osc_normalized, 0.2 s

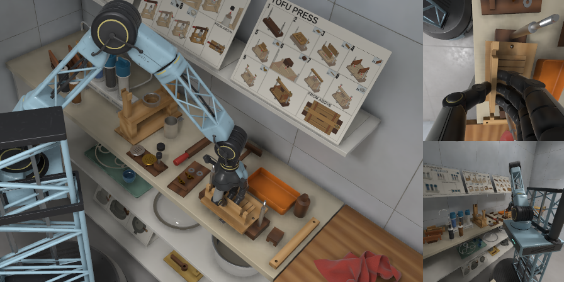R -141 -628 120, 3 -8 -100, 50 -86 8, 4, tips 0 -15 175, 30 13 177, 0 13 178, -30 13 177. Camera -1097 -153 1422, 66 -27 -70, -30 -95 9

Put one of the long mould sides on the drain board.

[-0.005, -0.019, -0.034, -0.018, -0.025, 0.000, 1.00, 0.000, 0.000, 0.000, 0.000, 0.000, 0.000, 0.000, 0.000, 0.000, 0.000, 0.000, 0.000]
